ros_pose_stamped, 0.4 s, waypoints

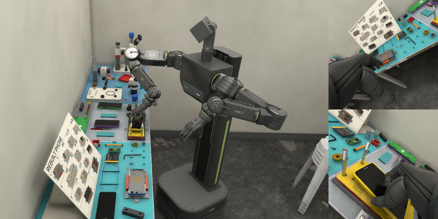R 416 -116 57, 7 20 -98, 93 -36 -1, 35, tips 15 10 105, 17 29 61, 2 88 108, -11 84 103, -16 28 52. L 386 323 206, 0 0 -100, -97 25 0, 81, tips 13 10 103, 18 -89 104, 3 -90 105, -11 -90 102, -24 -88 86. Base. Camera 1209 1215 1016, -52 -71 -48, -83 56 7
right_pose: {position: {x: 0.4163, y: -0.1162, z: 0.0573}, orientation: {x: -0.821, y: -0.561, z: -0.084, w: 0.063}}
right_gripper: {position: 0.0354}
right_thumb: {thumb_x: 0.0151, thumb_y: 0.0105, thumb_z: 0.1047}
right_index: {index_x: 0.0170, index_y: 0.0294, index_z: 0.0605}
right_middle: {middle_x: 0.0022, middle_y: 0.0876, middle_z: 0.1075}
right_ring: {ring_x: -0.0113, ring_y: 0.0837, ring_z: 0.1031}
right_little: {little_x: -0.0158, little_y: 0.0285, little_z: 0.0525}
left_pose: {position: {x: 0.3858, y: 0.3228, z: 0.2062}, orientation: {x: 0.610, y: -0.792, z: 0.000, w: 0.000}}
left_gripper: {position: 0.0806}
left_thumb: {thumb_x: 0.0126, thumb_y: 0.0103, thumb_z: 0.1033}
left_index: {index_x: 0.0177, index_y: -0.0891, index_z: 0.1042}
left_middle: {middle_x: 0.0033, middle_y: -0.0896, middle_z: 0.1052}
left_ring: {ring_x: -0.0105, ring_y: -0.0901, ring_z: 0.1021}
left_little: {little_x: -0.0236, little_y: -0.0879, little_z: 0.0857}
base: {forward: 0.0000, left: 0.0000, turn_left: 0.000}

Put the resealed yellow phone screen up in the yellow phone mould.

right_pose: {position: {x: 0.4169, y: -0.1190, z: 0.0533}, orientation: {x: -0.803, y: -0.587, z: -0.088, w: 0.054}}
right_gripper: {position: 0.0210}
right_thumb: {thumb_x: 0.0138, thumb_y: 0.0264, thumb_z: 0.1024}
right_index: {index_x: 0.0170, index_y: 0.0294, index_z: 0.0604}
right_middle: {middle_x: 0.0034, middle_y: 0.0792, middle_z: 0.1083}
right_ring: {ring_x: -0.0102, ring_y: 0.0764, ring_z: 0.1039}
right_little: {little_x: -0.0158, little_y: 0.0283, little_z: 0.0534}
left_pose: {position: {x: 0.3856, y: 0.3221, z: 0.2061}, orientation: {x: 0.611, y: -0.792, z: 0.000, w: -0.002}}
base: {forward: 0.0003, left: 0.0000, turn_left: 0.001}
